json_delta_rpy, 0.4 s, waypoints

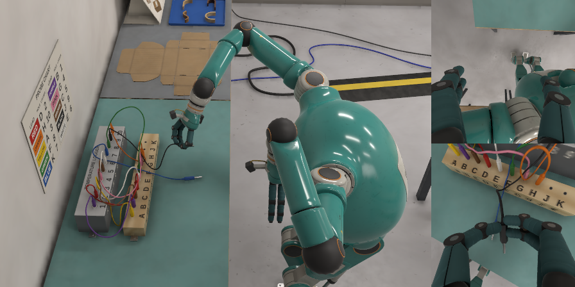R 531 -115 141, 37 29 -88, 47 -88 -9, 3, tips 0 -11 129, 12 8 131, -12 11 130. L 224 291 350, 0 -1 -100, 0 -100 1, 126, tips 0 75 145, 12 -74 147, -12 -74 147. Base. Camera 344 1255 1449, 3 -73 -69, -100 -4 0

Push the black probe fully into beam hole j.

{"right": {"position": {"x": 58.6, "y": -31.4, "z": 46.4}, "rotation": {"roll": 15.5, "pitch": -21.5, "yaw": 6.4}, "grip": 0.00, "thumb": {"thumb_x": 0.0, "thumb_y": 19.1, "thumb_z": -14.9}, "index": {"index_x": 0.0, "index_y": -16.8, "index_z": -11.2}, "middle": {"middle_x": 0.0, "middle_y": -17.5, "middle_z": -10.9}}, "left": {"position": {"x": 0.1, "y": 0.0, "z": -0.2}}, "base": {"forward": 0.0, "left": -0.1, "turn_left": 0.0}}
